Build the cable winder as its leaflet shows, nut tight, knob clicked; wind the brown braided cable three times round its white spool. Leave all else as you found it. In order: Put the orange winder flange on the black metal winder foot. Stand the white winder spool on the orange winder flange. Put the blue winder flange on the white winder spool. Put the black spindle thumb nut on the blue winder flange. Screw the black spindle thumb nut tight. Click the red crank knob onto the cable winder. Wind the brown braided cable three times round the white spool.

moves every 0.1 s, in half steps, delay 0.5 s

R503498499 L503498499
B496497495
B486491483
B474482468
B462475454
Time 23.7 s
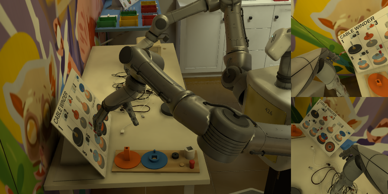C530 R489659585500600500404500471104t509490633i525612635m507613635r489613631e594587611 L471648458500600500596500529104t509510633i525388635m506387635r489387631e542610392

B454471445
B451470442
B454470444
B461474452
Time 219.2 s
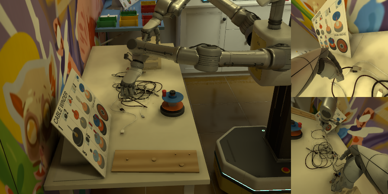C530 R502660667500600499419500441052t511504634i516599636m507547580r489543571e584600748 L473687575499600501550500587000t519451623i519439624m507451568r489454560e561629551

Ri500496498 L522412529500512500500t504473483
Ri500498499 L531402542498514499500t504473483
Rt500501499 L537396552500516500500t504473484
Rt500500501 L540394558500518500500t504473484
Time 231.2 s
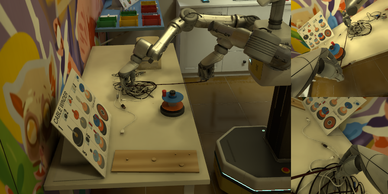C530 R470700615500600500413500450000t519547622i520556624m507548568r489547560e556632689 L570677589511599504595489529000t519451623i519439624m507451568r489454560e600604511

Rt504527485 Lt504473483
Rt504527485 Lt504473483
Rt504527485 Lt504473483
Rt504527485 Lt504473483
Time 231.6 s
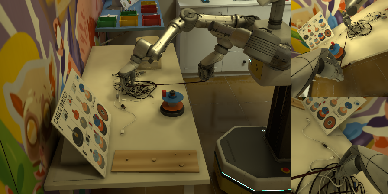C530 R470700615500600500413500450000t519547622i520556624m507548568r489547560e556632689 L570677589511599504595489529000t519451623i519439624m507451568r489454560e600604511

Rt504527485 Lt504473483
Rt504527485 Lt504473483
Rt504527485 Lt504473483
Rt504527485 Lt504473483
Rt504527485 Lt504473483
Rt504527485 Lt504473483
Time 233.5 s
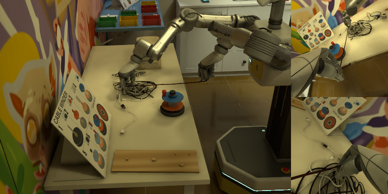C530 R470700615500600500413500450000t519547622i520556624m507548568r489547560e556632689 L570677589511599504595489529000t519451623i519439624m507451568r489454560e600604511

Rt504527485 L509518477499504502500t504473483
Rt504527485 L515532455500506504500t504473483
Rt504527485 L518544434499508506500t504473483e573532439
Rt504527485 L516544428499510506500t504473483e587534439
Rt504527484 L510530436497508505500t504473483e584510459
Rt504527484 L504520446498506503500t504473483e578490474
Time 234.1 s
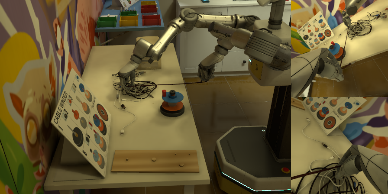C530 R470700615500600500413500450000t519547622i520556624m507548568r489547560e556632689 L570679587510599503596489527000t519451623i519439624m507451568r489454560e602606509

Rt504527485 L501516452500506504500t504473483e573496478
R501498503t504527485 L493514438499508506500t504473483e586522467
Rt504527485 L481512417498512508500t504473483
Rt504527485 L470508406498510508500t504473483
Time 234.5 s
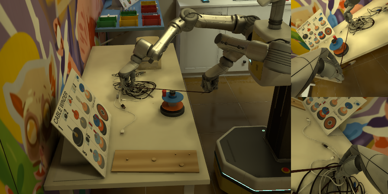C530 R471700614500600500413500450000t519547622i520556624m507548568r489547560e556632689 L572688573506600502597493521000t519451623i519439624m507451568r489454560e619611498

Rt504527485 L462502406499508506500t504473483
Rt504527485 L460498414500504504500t504473483
Rt504527485 L464498419t504473483
R501498503t504527485 L467498425t504473483
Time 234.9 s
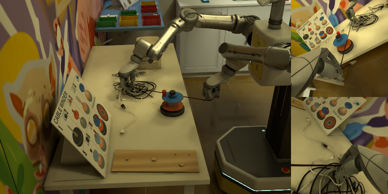C530 R470700615500600500413500450000t519547622i520556624m507548568r489547560e556632688 L570691560503600501599497515000t519451623i519439624m507451568r489454560e638615491

R501498503t504527485 L466496427t504473483
Rt504527485 L456496433t504473483
Rt504527485 L444496442t504473483
Rt504527485 L428496453t504473483
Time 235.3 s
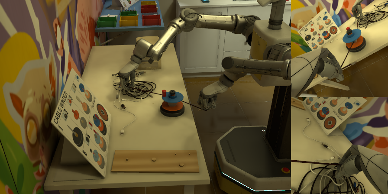C530 R470700615500600500413500450000t519547622i520556624m507548568r489547560e556632688 L562692541500600501599499511000t519451623i519439624m507451568r489454560e652621489

Rt504527485 L412496464t504473483
Rt504527485 L400496476t504473484e408476515
Rt504527485 L400496488t504473484e403476522
Rt504527485 L415494494t504473484
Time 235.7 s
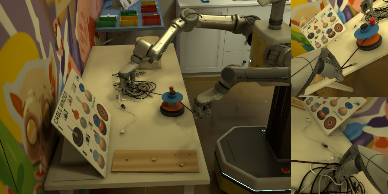C530 R470700615500600500413500450000t519547622i520556624m507548568r489547560e556632688 L552691527500600501599499511000t519451623i519439624m507451568r489454560e651621488

Rt504527485 L440496500t504473483
R503498502t504527485 L465496500t504473484
R503498502t504527485 L486496501498500503500t504473483
Rt504527485 Lt504473483
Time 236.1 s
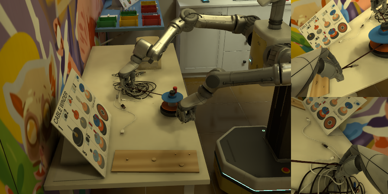C530 R470701615500600500413500450000t519547622i520556624m507548568r489547560e556632688 L532691522501600501599499511000t519451623i519439624m507451568r489454560e634617491

Rt504527485 Lt504473483
Rt504527485 Lt504473483
Rt504527485 Lt504473483
Rt504527485 Lt504473483
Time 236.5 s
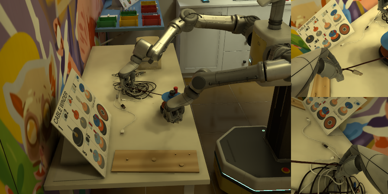C530 R470701615500600500413500450000t519547622i520556624m507548568r489547560e556632688 L523691522500600501599500511000t519451623i519439624m507451568r489454560e626616494

Rt504527485 Lt504473483
Rt504527485 Lt504473483
Rt504527485 Lt504473483
Rt504527485 Lt504473483
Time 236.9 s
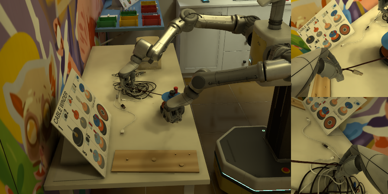C530 R470701615500600500413500450000t519547622i520556624m507548568r489547560e556632688 L523691522500600500599500511000t519451623i519439624m507451568r489454560e626616494

Rt504527485 Lt504473483
Rt504527485 Lt504473483
Rt504527485 Lt504473483
Rt504527485 Lt504473483
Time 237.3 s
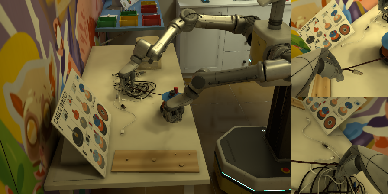C530 R470701615500600500413500450000t519547622i520556624m507548568r489547560e556632688 L523691522500600500599500511000t519451623i519439624m507451568r489454560e626616494

Rt504527485 Lt504473483
Rt504527485 Lt504473483
Rt504527485 Lt504473483
Rt504527485 Lt504473483
Rt504527485 Lt504473483
Rt504527485 Lt504473483
Rt504527485 Lt504473483
Rt504527485 Lt504473483
Rt504527485 Lt504473483
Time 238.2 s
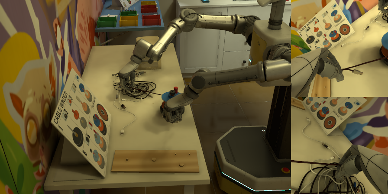C530 R470701615500600500413500450000t519547622i520556624m507548568r489547560e556632688 L523691522500600500599500511000t519451623i519439624m507451568r489454560e626616494

Rt504527485 Lt504473484
Rt504527485 Lt504473484
Rt504527485 Lt504473483
Rt504527485 Lt504473483
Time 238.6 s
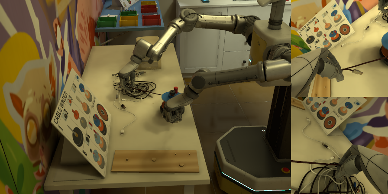C530 R470701615500600500413500450000t519547622i520556624m507548568r489547560e556632688 L523691522500600500599500511000t519451623i519439624m507451568r489454560e626616494

Rt504527485 Lt504473483
Rt504527485 Lt504473483
Rt504527485 Lt504473483
Rt504527485 Lt504473483
Rt504527485 Lt504473483
Rt504527485 Lt504473483
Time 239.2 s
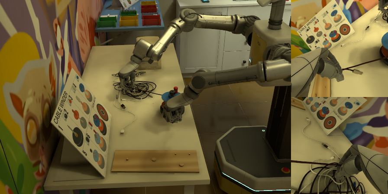C530 R470701615500600500413500450000t519547622i520556624m507548568r489547560e556632688 L523691522500600500599500511000t519451623i519439624m507451568r489454560e626616494

Rt504527485 Lt504473483
Rt504527485 Lt504473483
Rt504527485 Lt504473483
Rt504527485 Lt504473483
Rt504527485 Lt504473483
Rt504527485 Lt504473483
Rt504527485 Lt504473483
Rt504527485 Lt504473483
Rt504527485 Lt504473483
Rt504527485 Lt504473483
Rt504527485 Lt504473483
Rt504527485 Lt504473483
Rt504527485 L488496505t504473483
Rt504527485 L469496510t504473483
Rt504527485 L442498519t504473483
Rt504527485 L422498531t504473483
Rt504527485 L414496544t504473483
Rt504527485 L415494554t504473483e405496551
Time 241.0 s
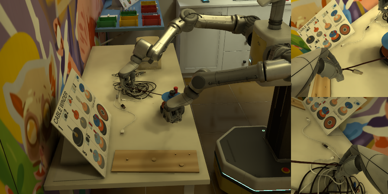C530 R470701615500600500413500450000t519547622i520556624m507548568r489547560e556632688 L522691522500600500599500511000t519451623i519439624m507451568r489454560e625616494

Rt504527485 L421496563t504473483e409496556
Rt504527485 L427496573t504473483
Rt504527485 L436496581t504473483
Rt504527485 L447494587t504473483
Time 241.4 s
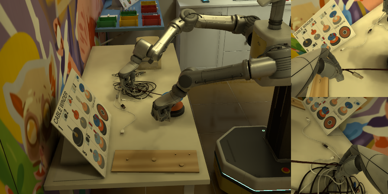C530 R470701615500600500413500450000t519547622i520556624m507548568r489547560e556632688 L507691528500600501599499511000t519451623i519439624m507451568r489454560e610615500

Rt504527485 L460494592t504473483
R502498504t504527485 L470490598t504473483
Rt504527485 L481488603t504473483e451486564
Rt504527485 L494486605t504473483e458480564
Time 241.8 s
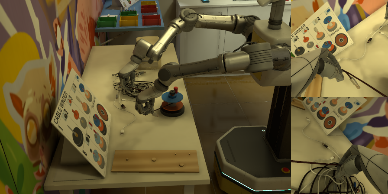C530 R470701615500600500413500450000t519547622i520556624m507548568r489547560e556632688 L491691543501600501599499511000t519451623i519439624m507451568r489454560e593615512

Rt504527485 L508486602t504473483e468480558
Rt504527485 L520488600t504473483e476478553
R502498501t504527485 L534490596t504473483
Rt504527485 L547494595t504473483
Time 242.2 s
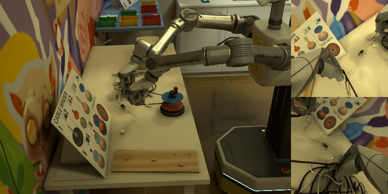C530 R470701615500600500413500450000t519547622i520556624m507548568r489547560e556632689 L484690563500600500599500511000t519451623i519439624m507451568r489454560e582612524

Rt504527485 L561500587t504473483
Rt504527485 L570502578500500500500t504473483
Rt504527485 L580506565t504473483
Rt504527485 L589510554t504473483e505472524
